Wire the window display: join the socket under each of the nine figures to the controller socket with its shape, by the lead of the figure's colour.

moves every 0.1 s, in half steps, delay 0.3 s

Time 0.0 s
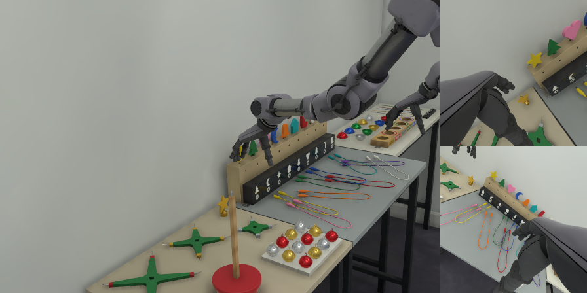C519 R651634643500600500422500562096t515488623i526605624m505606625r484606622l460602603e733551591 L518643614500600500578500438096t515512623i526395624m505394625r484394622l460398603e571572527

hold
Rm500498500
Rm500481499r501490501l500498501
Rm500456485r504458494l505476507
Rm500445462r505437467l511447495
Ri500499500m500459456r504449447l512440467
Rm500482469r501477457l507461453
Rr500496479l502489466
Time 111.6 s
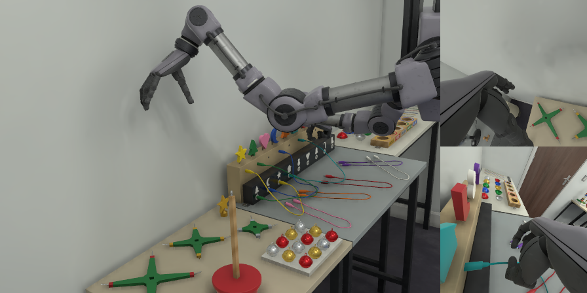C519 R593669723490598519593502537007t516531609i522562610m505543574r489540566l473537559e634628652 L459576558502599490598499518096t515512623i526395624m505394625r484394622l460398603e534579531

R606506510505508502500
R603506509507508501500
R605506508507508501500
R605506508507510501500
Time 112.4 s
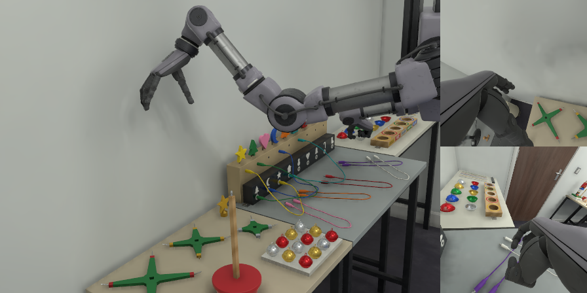C519 R636671727490595529596501528007t516531609i522561610m505543574r489540566l473537560e684612665 L459576558503599490598499518096t515512623i526395624m505394625r484394622l460398603e534579530

R533570501507510501500
R513562499509510501500
R506548498509510501500
R504534498509508501500
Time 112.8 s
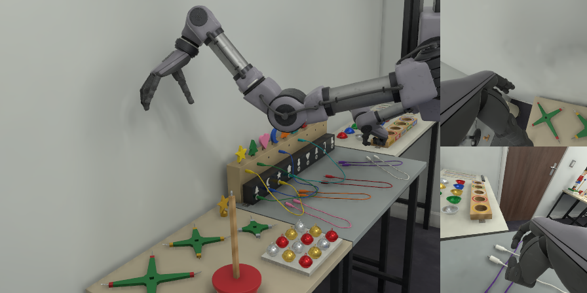C519 R651682728492594533598501521007t516531609i522561610m505543574r489540566l473537560e693605666 L459576558503599490598499518096t515512623i526395624m505394625r484394622l460398603e534579530

R504526498507510501500
R501520497507510501500
R499514498507508501500
R502512499507506501500
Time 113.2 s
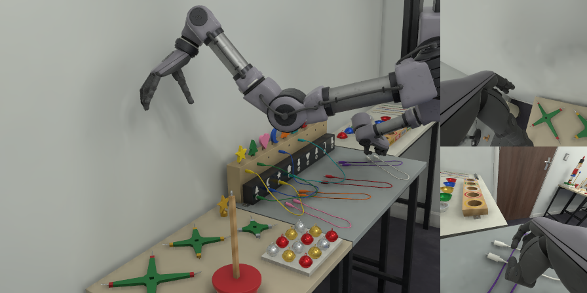C519 R653691728493592539599501514007t516531609i522561610m505543574r489540566l473537560e689617657 L459576558502599490598500518096t515512623i526395624m505394625r484394622l460398603e534579531

R502512499504504500500
R501510502503504501500
R500508500
hold
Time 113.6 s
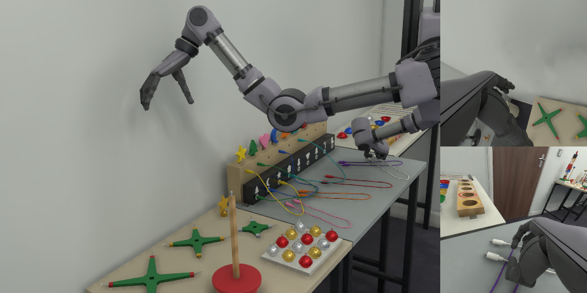C519 R653694728495590544600501509007t516531609i522561610m505543574r489540566l473537560e686620654 L459576558502599490598499518096t515512623i526395624m505394625r484394622l460398603e534579531

hold
hold
hold
hold
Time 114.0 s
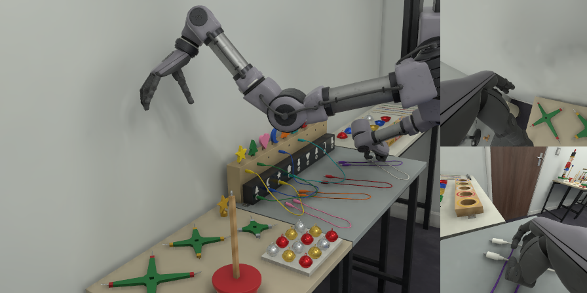C519 R653695728495590544600502508007t516531609i522561610m505543574r489540566l473537560e684622653 L459576558502599490598499518096t515512623i526395624m505394625r484394622l460398603e534579531

hold
R501498502
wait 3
R497506508502502499500
R494512516502504499500
R489520520500506500500
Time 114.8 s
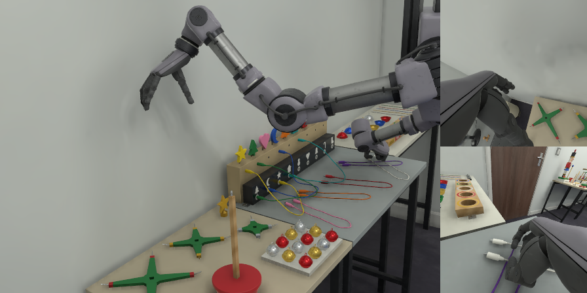C519 R653695728495590544600502508007t516531609i522561610m505543574r489540566l473537560e685621653 L459576558502599490598499518096t515512623i526395624m505394625r484394622l460398603e534579531

R489526520500506500500
R494524516500506500500
R496518510500504500500
R500510506
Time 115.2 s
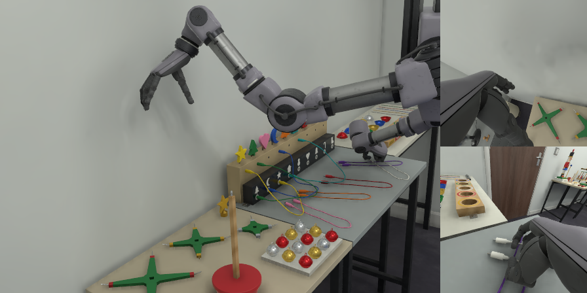C519 R652697731496589545600501505007t516531609i522561610m505543574r489540566l473537560e680624653 L459576558502599490598500518096t515512623i526395624m505394625r484394622l460398603e534579531

R502506504502502499500
hold
hold
hold
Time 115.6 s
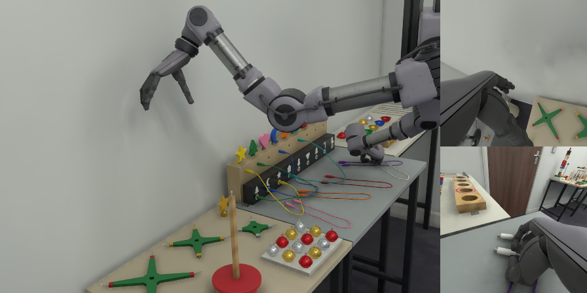C519 R651701734498589545600501502006t516531608i522561610m505543574r489540566l473537560e673626653 L459576558502599490598500518096t515512623i526395624m505394625r484394622l460398603e534579531

R502506499t500502501i500496500
Rt499503501i499495500
R502508499t499503501i499495500
R504510500t499503501i499495500
Ri500495500
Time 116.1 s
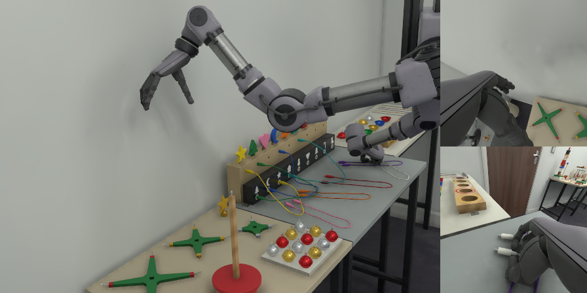C519 R651701734498589546600501502005t516532608i522561610m505543574r489540566l473537560e673626653 L459576558502599490598499518096t515512623i526395624m505394625r484394622l460398603e534579531

Rt500498501i500499499
Rt500500501i500497497m500500499r500500499l500500499
Rt500503499i500496496m500500497r500500497l500500497
R504506498t500507498i500494496
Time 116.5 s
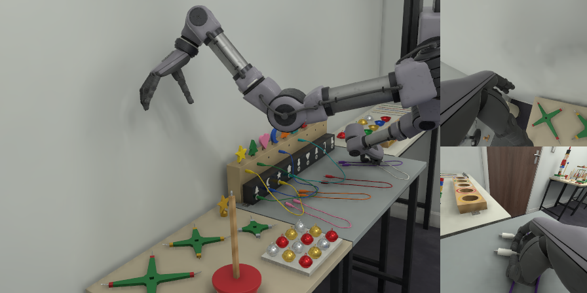C519 R650701734498589546600502502000t516534607i522555610m505543574r489540566l473537560e672626653 L458576558502599490598500518096t515512623i526395624m505394625r484394622l460398603e534579530

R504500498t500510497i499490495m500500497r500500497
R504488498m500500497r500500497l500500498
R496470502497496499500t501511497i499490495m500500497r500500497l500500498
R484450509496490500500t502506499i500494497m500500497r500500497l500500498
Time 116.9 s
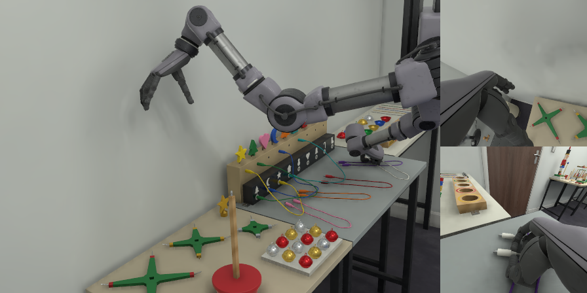C519 R651701734498589546600502502000t516534606i522554608m505543572r489540564l473537557e672626653 L459576558502599490598499518096t515512623i526395624m505394625r484394622l460398603e534579531

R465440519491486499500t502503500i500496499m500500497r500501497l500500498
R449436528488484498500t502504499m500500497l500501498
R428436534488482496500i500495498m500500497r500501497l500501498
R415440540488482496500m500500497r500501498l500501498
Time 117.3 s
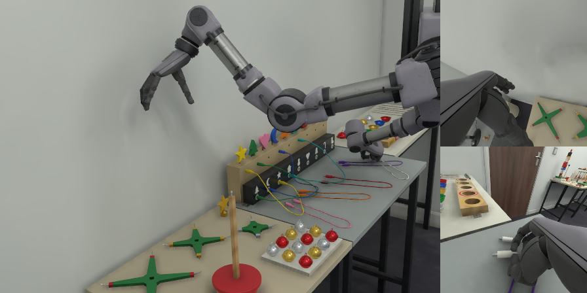C519 R650696735497590544600501505000t514537607i521551608m505543568r489540560l473537555e676624655 L459576558502599490598499518096t515512623i526395624m505394625r484394622l460398603e534579531

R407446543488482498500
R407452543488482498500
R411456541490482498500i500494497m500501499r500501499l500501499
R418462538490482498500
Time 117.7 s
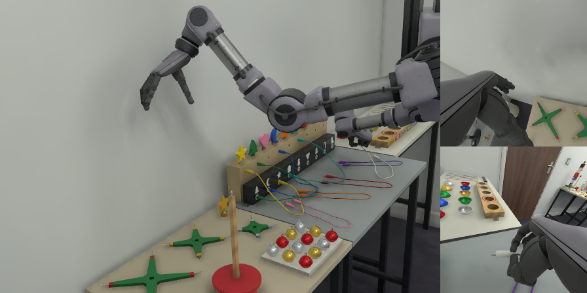C519 R636683741494593536599500517000t515536608i521552610m505543565r488541557l473538552e669621662 L459576558502599490598499518096t515512623i526395624m505394625r484394622l460398603e534579531

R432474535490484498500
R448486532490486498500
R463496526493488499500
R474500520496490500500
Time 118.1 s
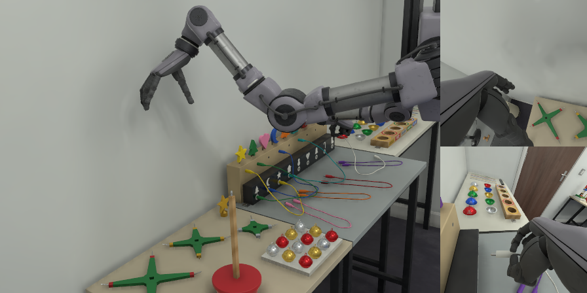C519 R618674749491596527596501529000t515536608i521551610m505544563r488542556l472539551e650620666 L459576558502599490598500518096t515512623i526395624m505394625r484394622l460398603e534579531

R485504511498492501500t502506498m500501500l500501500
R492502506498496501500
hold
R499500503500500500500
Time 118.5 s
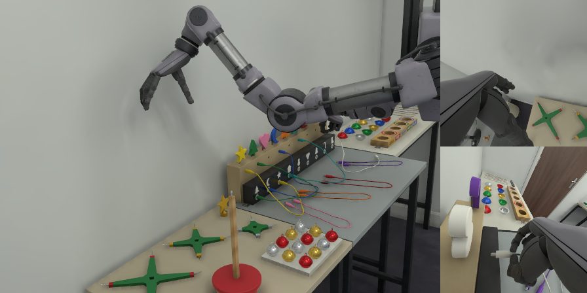C519 R609672754490597520593502537000t515536608i521551610m505544563r488543556l472540551e637617667 L459576558502599490598500518096t515512623i526395624m505394625r484394622l460398603e534579531

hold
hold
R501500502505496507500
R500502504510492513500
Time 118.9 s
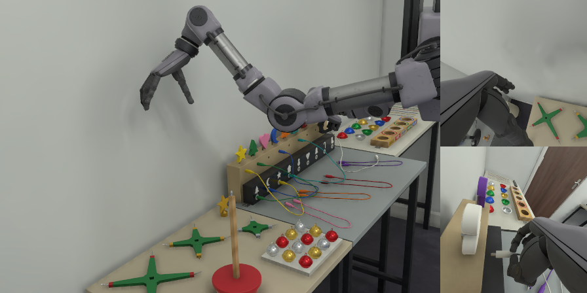C519 R608672755489598519592502539000t515536608i521551610m505545563r488543556l472540551e635616668 L459576558502599490598499518096t515512623i526395624m505394625r484394622l460398603e534579531

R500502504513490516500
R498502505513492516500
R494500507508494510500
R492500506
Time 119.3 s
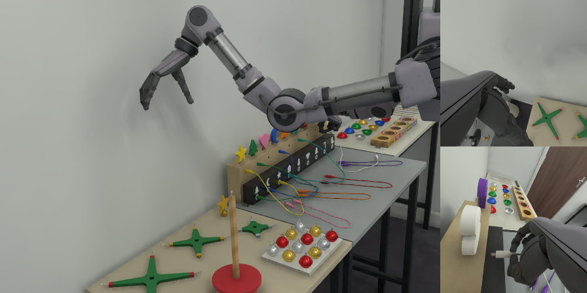C519 R608673756485596522591505542000t515536608i521551610m505545563r488543556l472540551e640617667 L459576558502599490598499518096t515512623i526395624m505394625r484394622l460398603e534579530

R488500507
R488500507
R483498511
R476494514501500502500i500493496
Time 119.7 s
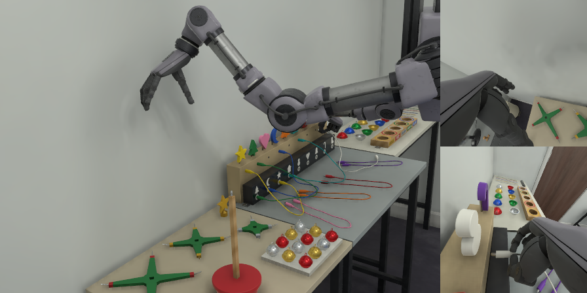C519 R606673757477593527588508546000t515536608i521551610m505545563r488543556l472540551e645618667 L459576558502599490598499518096t515512623i526395624m505394625r484394622l460398603e534579530

R470490517t502507497i499492495
R468490518t503508496i499491494
R468490516t504509496i499490493
R472492512t504509496i499488493
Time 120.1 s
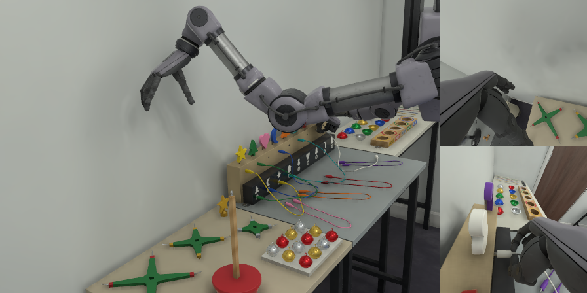C519 R604673758477594527589508546000t514537608i521552610m505545563r488543556l472540551e640617667 L459576558503599490598499518096t515512623i526395624m505394625r484394622l460398603e534579531

R473490513t504510496i499487492
R477490512
R492494506
R508500499
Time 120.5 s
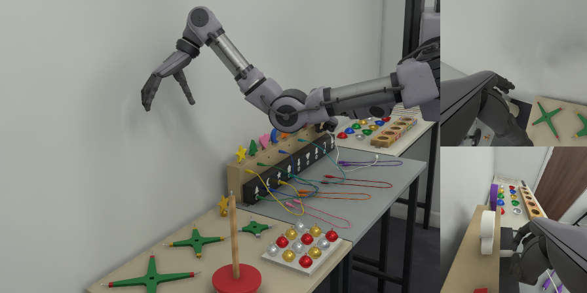C519 R603673759478594527589508545000t513539607i521553610m505545563r488543556l472540551e636616668 L459577557503599490598499518096t515512623i526395624m505394625r484394622l460398603e534579531

R507500497
R506500498
hold
hold
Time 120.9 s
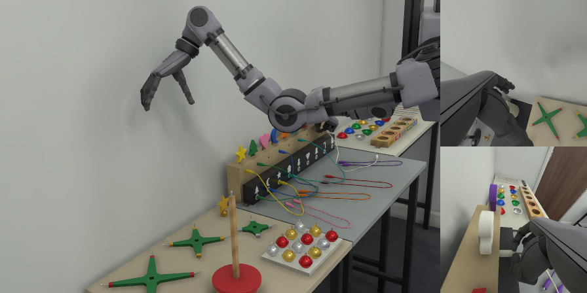C519 R603673759476593527588509546000t513539607i521553610m505545563r488543556l472540551e639617667 L459576557502599490598499518096t515512623i526395624m505394625r484394622l460398603e534579530

R505500496
R508500494t503506497i499492494m500499502r500499502l500499502
R517498489t502498499i500502497m500498507r500498506l501498505
R526496480t502493501i501509499m500499507r500499507l500499506
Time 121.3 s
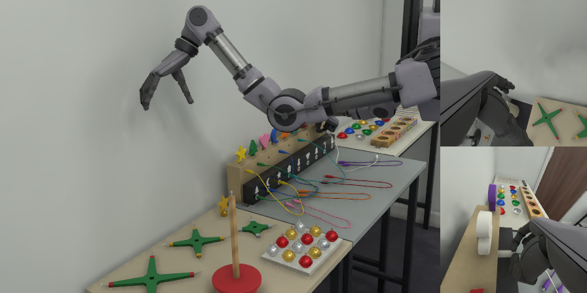C519 R603673759476593527588509546000t513539607i521552610m505545563r488543556l472540551e640617667 L458576558502599490598500518096t515512623i526395624m505394625r484394622l460398603e534579530

R540490470501502497500t501493501i501510501m500500506r500500507l500499505
R547482467502506499500i501508502m500500506r500499505l500499504
R561484464502508499500t500498500
R579492461504510498500
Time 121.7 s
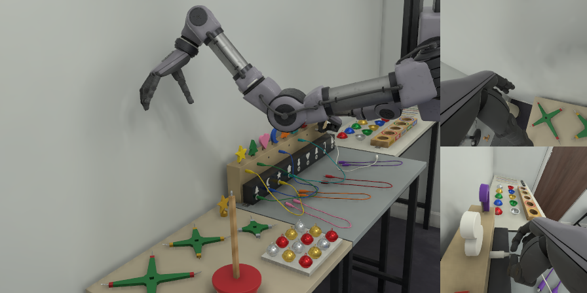C519 R607672756477593527588509546001t515535608i522557609m505544569r489541562l473539556e645618667 L459576558502599490598499518096t515512623i526395624m505394625r484394622l460398603e534579531

R594500456504512498500
R597504457504514500500i500499500
R598504459504514498500
R596506460503512497500
